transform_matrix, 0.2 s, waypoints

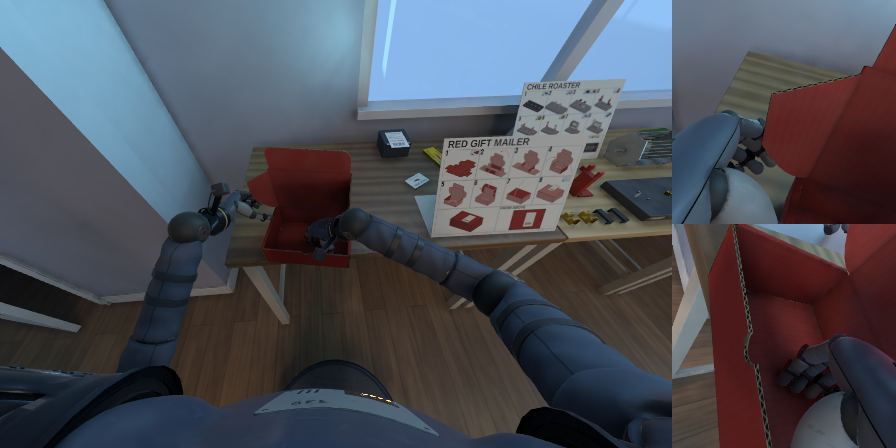R 483 85 817, 0 1 -100, 58 81 1, 59, tips 15 8 124, 21 82 125, 4 83 125, -13 85 122, -27 87 109. L 541 253 921, 41 -62 -67, -84 -54 -1, 62, tips 15 -9 124, 21 -88 125, 3 -86 125, -12 -85 122, -27 -87 109. Base. Head 5 52. Camera 122 6 1404, 62 5 -79, 9 -100 0
right matrix: -0.811 0.585 0.002 0.483 0.585 0.811 0.006 0.085 0.002 0.006 -1.000 0.817; gripper: 0.059; thumb: 0.015 0.008 0.124; index: 0.021 0.082 0.125; middle: 0.004 0.083 0.125; ring: -0.013 0.085 0.122; little: -0.027 0.087 0.109
left matrix: 0.357 -0.841 0.406 0.541 -0.563 -0.540 -0.625 0.253 0.745 -0.006 -0.667 0.921; gripper: 0.062; thumb: 0.015 -0.009 0.124; index: 0.021 -0.088 0.125; middle: 0.003 -0.086 0.125; ring: -0.012 -0.085 0.122; little: -0.027 -0.087 0.109
base: 0.000 0.000 0.000
head: 0.088 0.906

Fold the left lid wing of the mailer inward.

right matrix: -0.810 0.586 -0.011 0.482 0.586 0.810 -0.013 0.082 0.001 -0.017 -1.000 0.803; gripper: 0.062; thumb: 0.015 0.010 0.125; index: 0.021 0.088 0.125; middle: 0.004 0.086 0.126
left matrix: 0.390 -0.807 0.444 0.528 -0.541 -0.591 -0.599 0.233 0.745 -0.006 -0.667 0.922; gripper: 0.060; index: 0.022 -0.084 0.125; middle: 0.004 -0.084 0.125; ring: -0.013 -0.085 0.122
